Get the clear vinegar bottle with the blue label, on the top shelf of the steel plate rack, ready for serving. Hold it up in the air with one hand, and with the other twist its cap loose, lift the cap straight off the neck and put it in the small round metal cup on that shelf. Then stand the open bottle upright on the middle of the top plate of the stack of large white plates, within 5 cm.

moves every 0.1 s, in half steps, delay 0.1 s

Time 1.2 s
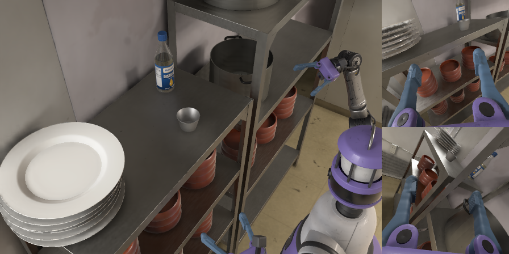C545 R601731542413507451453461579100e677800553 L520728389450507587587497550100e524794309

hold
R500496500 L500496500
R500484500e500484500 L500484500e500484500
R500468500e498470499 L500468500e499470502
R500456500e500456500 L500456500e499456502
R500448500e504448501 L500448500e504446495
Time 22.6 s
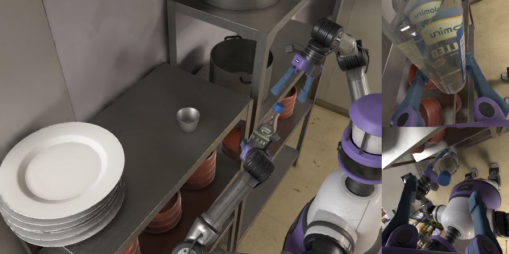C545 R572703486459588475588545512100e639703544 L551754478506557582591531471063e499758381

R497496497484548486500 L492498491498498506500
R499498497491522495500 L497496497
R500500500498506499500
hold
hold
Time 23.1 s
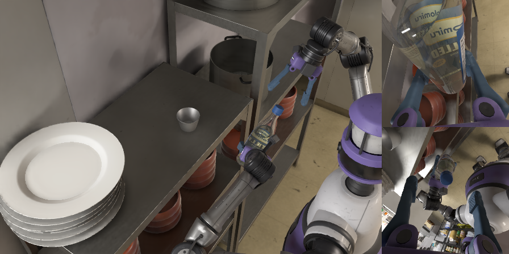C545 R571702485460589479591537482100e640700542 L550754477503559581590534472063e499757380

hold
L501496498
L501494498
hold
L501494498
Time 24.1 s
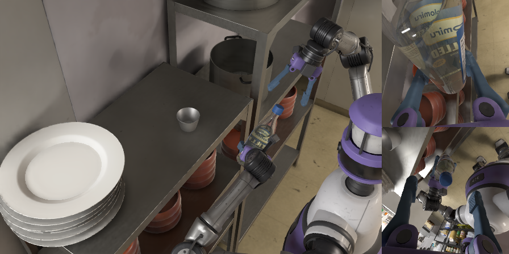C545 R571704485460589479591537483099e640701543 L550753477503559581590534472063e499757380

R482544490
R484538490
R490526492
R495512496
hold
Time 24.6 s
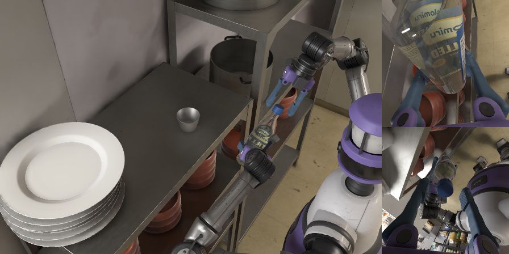C545 R567713483460589479591537483060e638704544 L550753477503559581590534472063e499757380

hold
R503500499500500500460
R503500499500500500460
R500500500500500500460
R500500500500500500460
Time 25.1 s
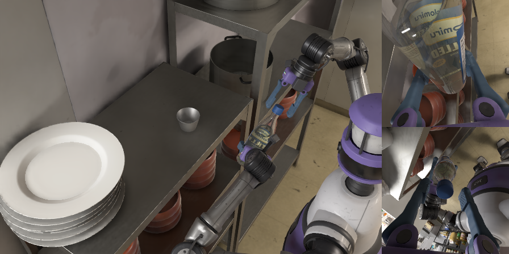C545 R567713483460589479591537483039e638704544 L550753477503559581590534472063e499757380

R500500500500500500469 L501496498
hold
R503498499502496501500
R503498499509482505500
R500500500516464510500
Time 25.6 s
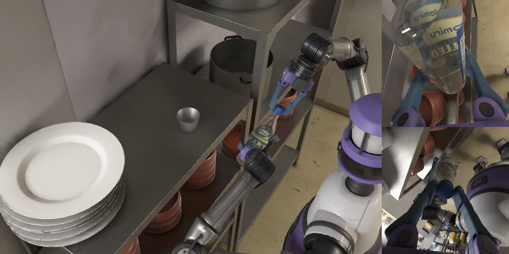C545 R567713483460589479591538486030e638704544 L550753477503559581590534472063e499756380

R500500500525444513500 L501498498
R500500500532430517500e486510504
R501500498537418521500
R503498499541410522500
R500498500543406523500
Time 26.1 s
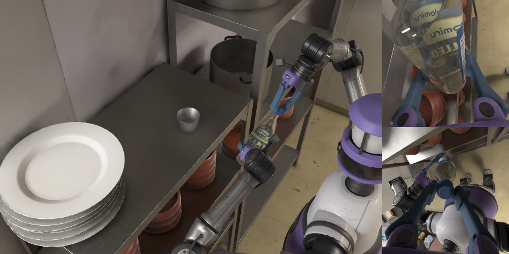C545 R567713483459589479573545552030e633708546 L550753477503559581590534472063e499757380

R500498500541406522500
R500498500541408522500
R501498498541408522500
R501498498543406523500e478514501
R501498498543406523500
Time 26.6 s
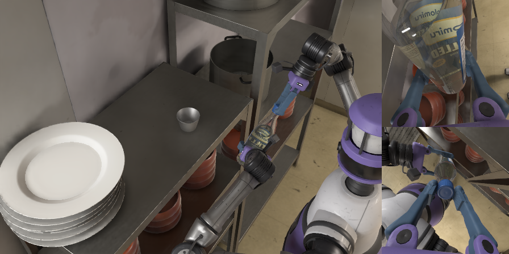C545 R567713483459589479494520598030e626713547 L550753477504558581590534472063e498757380

R503498499542406520500e481514500
R500500500542406520500e496504501
R500498500541406522500e500502500
R503498499541406522500e502500501
R503498499543406523500e498500499
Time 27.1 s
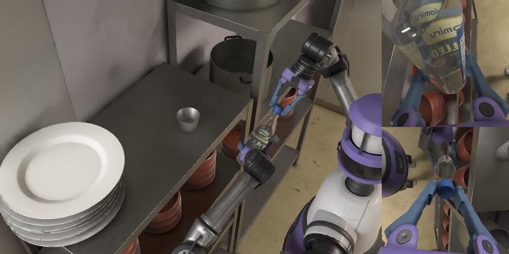C545 R567713483459589479420477556030e624714547 L550753477504558581590534472063e498757380

R501498498544406521500e503496499
R501500498542406520500e498500499
R503498499542406520500e502498501
R503498499544406521500e498500499
R503498499544406521500e501498498
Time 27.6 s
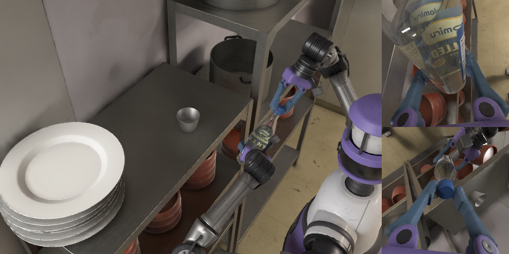C545 R567713483459589479419454463030e624714547 L550753477504558581590534472063e498757380

R503498499542406520500e498500499
R502498501542408520500e502498501
R502500501544406521500e498498499
R503500499544410521500e503496499
R503498499536424518500
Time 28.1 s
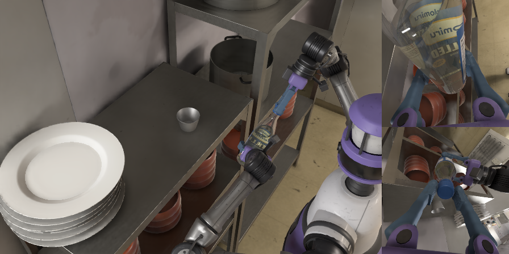C545 R567712483459589479491473404030e624714547 L550753477503558581589535471063e499757380

R503498499527442513500
R504494501515468507500
R506488502
R506490502500498500500
R503496499
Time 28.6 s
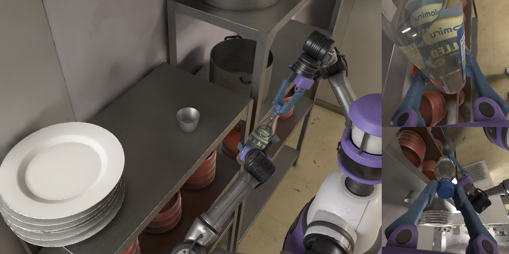C545 R568711483460589479527490404030e622714546 L550753477503559581590534472063e499757380

hold
hold
R504494501e509492499
R508488503
R508484503
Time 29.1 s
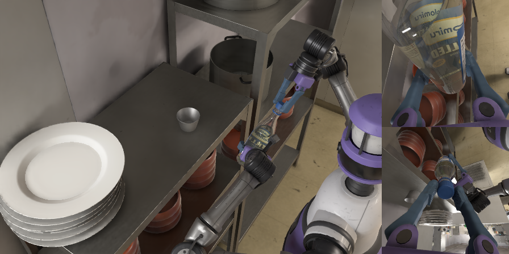C545 R569710484460589479528490404030e623713546 L550753477503559581590534472063e499757380

R506484502 L499496497
R501486503499502504500 L493494489501496498500
R492488504499502508500 L484486480502490494500
R475490504499504510500 L467466468503482492500
R458496505499504510500 L448446459505476491500
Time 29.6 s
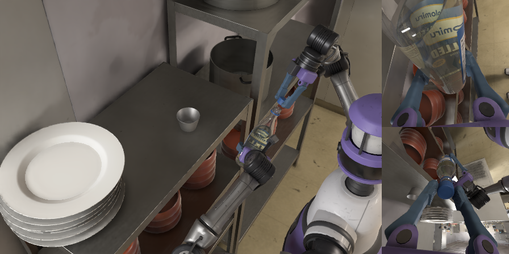C545 R568706485456587479527490404030e624713546 L547752474500558581592532477063e498756376

R444502504499504508500 L438430458505474491500
R437506504499504508500 L434422463504474493500
R435508504499506508500 L433418467506474494500
R435510506501506509500 L432418471508474494500
R435510506502504507500 L428420470508476496500
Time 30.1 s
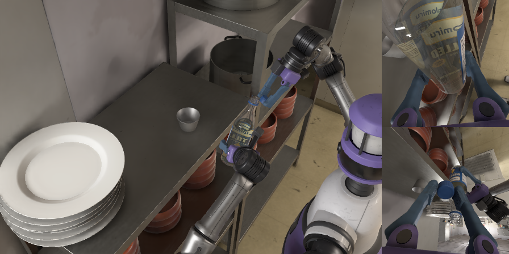C545 R552707486449584480523491403030e617714544 L530732464484555582597526501063e498747366

R435512506503504505500 L425424471507476498500
R436510508503504505500 L423426472507476498500
R437508506502504507500e479500487 L423428472509476497500
R437508506503504505500 L421430471509476497500
R436508508503504505500 L419434471509474499500
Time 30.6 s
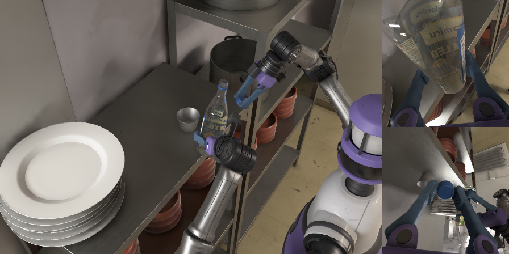C545 R534710488444581484520494402030e609715539 L508713456468550580594522525063e499740360

R436508508503504505500 L415438469509474499500
R436508508503504505500 L413442469509476499500
R437508506503504505500 L412446468509476499500
R437508506503504503500 L409452469511474499500
R437510506503504503500 L407458469511474499500
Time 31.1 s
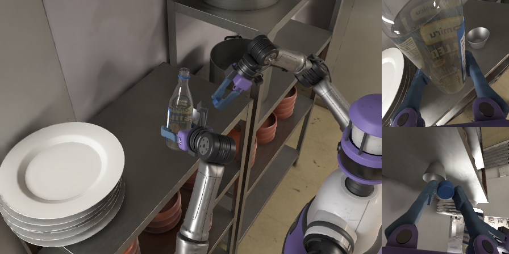C545 R516713490441580487517497402030e601715533 L484698448450545574586517548063e500735357

R437510506 L406462466511474499500
R441514507501504503500 L404466466511474499500
R446514505503504503500 L401472467509476499500
R454516504 L403478468508476501500
R467518504501502503500 L404482466510476501500
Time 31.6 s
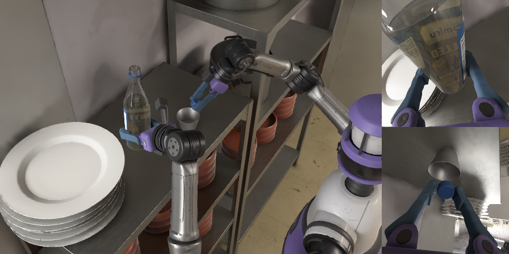C545 R499716491440579491514500401030e593716525 L457689438435540564573510568063e501732357

R482516502 L402486465510476501500
R494512500 L401492467508476501500
L403496468508476501500
L404498466508478501500
L408502467508480503500
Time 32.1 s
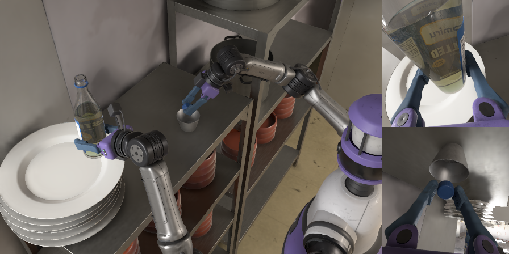C545 R495720492439579492513500401030e591718525 L429688428422537550555503583063e501730360

L417504470506480502500
R502500501 L438502477504484501500
L462498487503490503500
L484496497
L499494502
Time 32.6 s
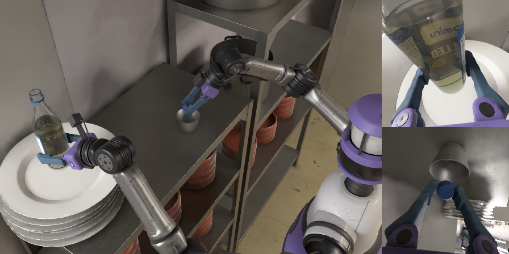C545 R495720492439579492513500401030e591718525 L410690421415534540543500590063e501728364

hold
hold
hold
hold
R503498499 L506496502
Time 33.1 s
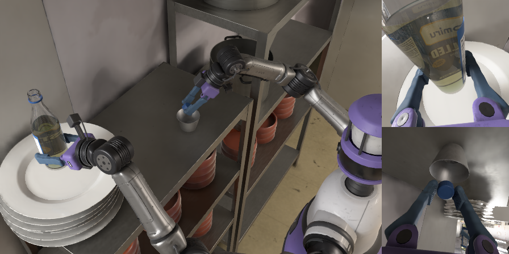C545 R495720492439579492513500401030e591718525 L410690422415534540543500590063e501728364

R504498499
L504496501
hold
hold
R502500501 L504498499
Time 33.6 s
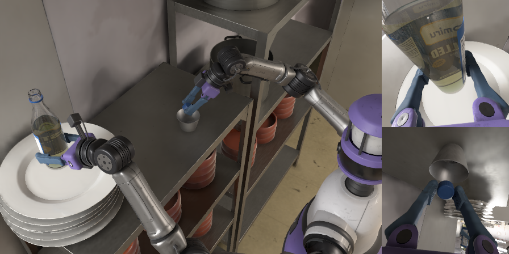C545 R495720492439579492513500401030e592718525 L410690422415534540543500590063e501729364

R501504498 L504502499
R501508498 L503506499
R501510498 L502508501
R500510500 L502508501
R500508500 L503508499
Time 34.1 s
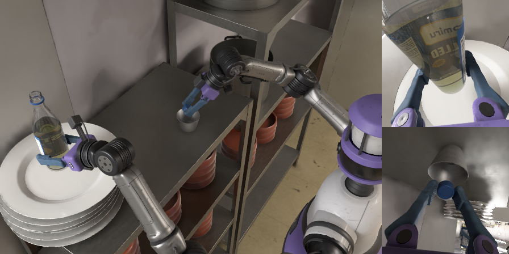C545 R495722491439579492513500401030e591719526 L410692422415534541543500590063e501731363

R503508499 L504506499
R503508499 L504506499
R501508498 L504506501
R501508498 L502504501
R501506498500500500520 L503502499
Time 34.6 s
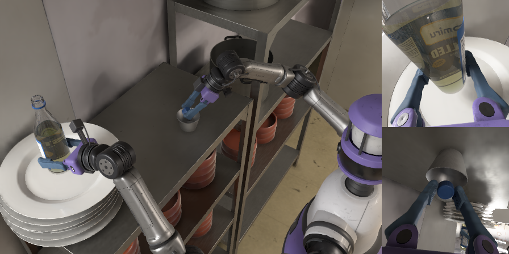C545 R495724491439579492513500401030e591720527 L411695422415534541543500590063e500733362

R502502501 L503502497
L503502499
L503502499
L504504501
L502506501
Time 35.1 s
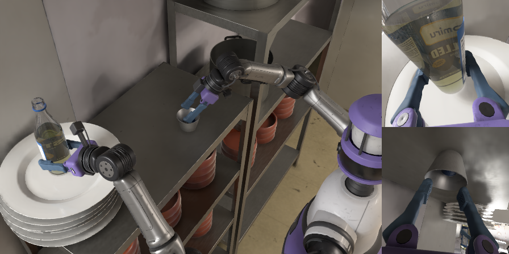C545 R495725491439579492513500401050e591720527 L411696422415533541543500590063e500734361

L500496500500500500500
L500496500
hold
hold
hold
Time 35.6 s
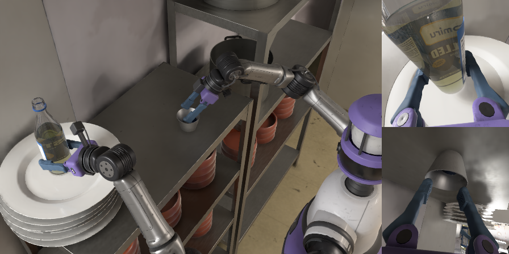C545 R495725491439579492513500401050e591720527 L411696422415534541543500590063e500734361

hold
L502500501500500500537
hold
L502500501498500499500
hold
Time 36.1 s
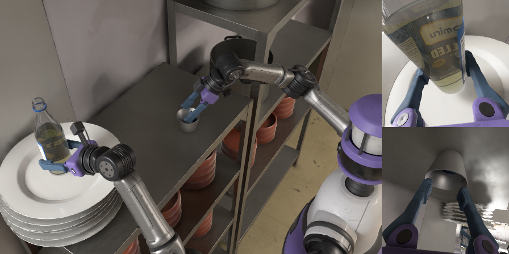C545 R495725491439579492513500401050e591720527 L411696422415533541543500590069e500734361

hold
L498502499
R500498500 L501500498
R504486499 L508496496
R511472499 L520492490
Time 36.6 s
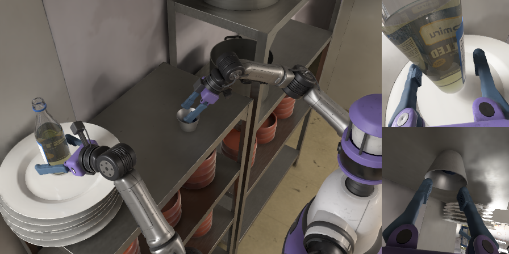C545 R495724491439579492513500401050e591720527 L411696422415534540543500590100e500734361

R526456498 L535484482
R544444496 L551478475
R556442496 L563468468
R560448497 L570464467
R549464498 L565466471
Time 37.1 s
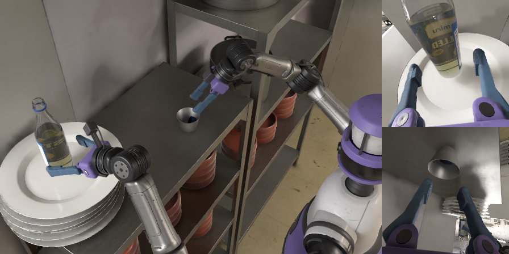C545 R505711490439579492513500401050e597713528 L424690416415534540543500590100e501734352

R532480498 L553472475
R513492498 L535478482
R503498499 L523486489
L510494495
hold
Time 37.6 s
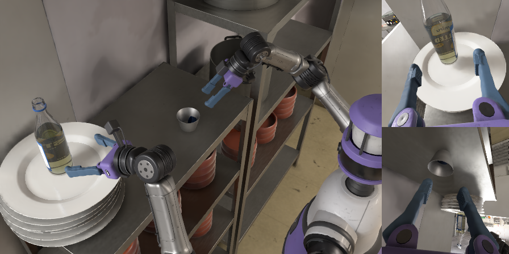C545 R511707490439579492513500401050e599712529 L435684410415534540543500590100e503732348

hold
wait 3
R498502499 L498502499
L496502499
hold
hold
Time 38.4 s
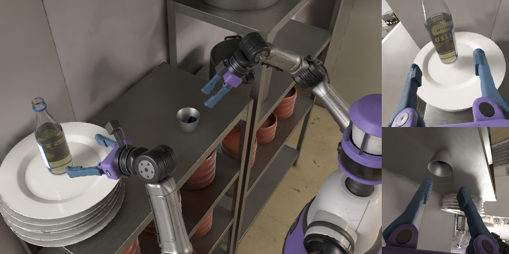C545 R511707490439579492513500401050e599712529 L435684410415534540543500590100e503732348

hold
hold
hold
hold
hold
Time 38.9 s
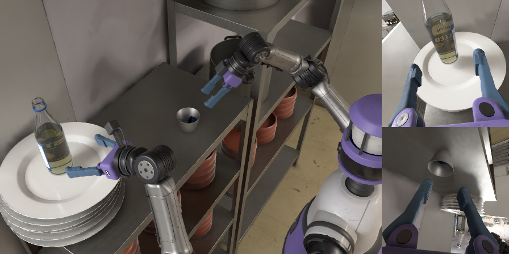C545 R511707490439579492513500401050e599712529 L435684410415534540543500590100e503732348

hold
hold
hold
hold
hold
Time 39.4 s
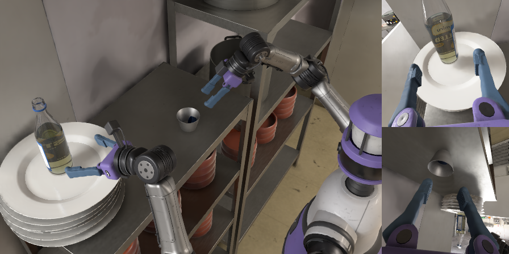C545 R511707490439579492513500401050e599712529 L435684410415534540543500590100e503732348

done
